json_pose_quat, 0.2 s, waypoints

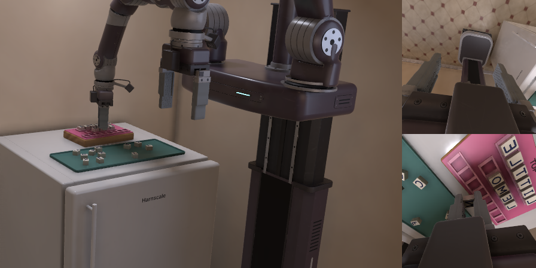R 105 -631 74, 0 0 -100, -37 -93 0, 20. L 391 134 321, 0 0 -100, 0 -100 0, 94. Base. Camera 1075 960 554, -65 -72 -26, -76 65 8
{"right": {"position": [0.105, -0.631, 0.074], "rotation": [0.002, -0.982, 0.190, 0.002], "gripper": 0.020}, "left": {"position": [0.391, 0.134, 0.321], "rotation": [0.001, -1.000, 0.000, 0.001], "gripper": 0.094}, "base": [0.000, 0.000, 0.000]}

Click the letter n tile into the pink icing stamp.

{"right": {"position": [0.124, -0.671, 0.071], "rotation": [-0.002, -1.000, 0.021, 0.001], "gripper": 0.000}, "left": {"rotation": [0.000, -1.000, 0.000, 0.001]}}
